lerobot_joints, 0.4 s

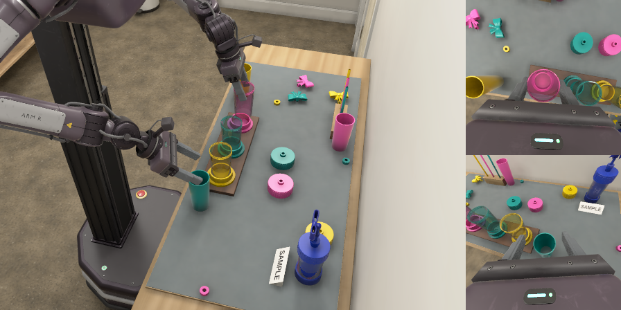R joints -49 54 -16 122 13 -15 32, 330 -226 960, 72 27 -64, 35 -94 0, 76. L joints -9 28 -35 118 -11 -80 59, 376 115 962, 34 3 -94, 9 -100 0, 60. Torso joints 929. Base. Camera 614 -995 1823, -17 69 -71, 97 24 1
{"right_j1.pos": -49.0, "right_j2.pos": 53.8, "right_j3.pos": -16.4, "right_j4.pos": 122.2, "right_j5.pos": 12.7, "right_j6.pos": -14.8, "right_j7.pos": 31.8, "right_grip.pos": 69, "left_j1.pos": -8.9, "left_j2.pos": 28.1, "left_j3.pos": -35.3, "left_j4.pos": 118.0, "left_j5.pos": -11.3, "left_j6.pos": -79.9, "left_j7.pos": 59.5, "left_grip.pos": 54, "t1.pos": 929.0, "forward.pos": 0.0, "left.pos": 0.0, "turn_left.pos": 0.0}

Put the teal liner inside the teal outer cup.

{"right_j1.pos": -49.0, "right_j2.pos": 53.8, "right_j3.pos": -16.4, "right_j4.pos": 122.2, "right_j5.pos": 12.8, "right_j6.pos": -14.8, "right_j7.pos": 31.8, "right_grip.pos": 69, "left_j1.pos": -8.4, "left_j2.pos": 30.4, "left_j3.pos": -38.4, "left_j4.pos": 117.0, "left_j5.pos": -9.9, "left_j6.pos": -77.7, "left_j7.pos": 60.8, "left_grip.pos": 46, "t1.pos": 929.0, "forward.pos": 0.0, "left.pos": -0.1, "turn_left.pos": 0.0}
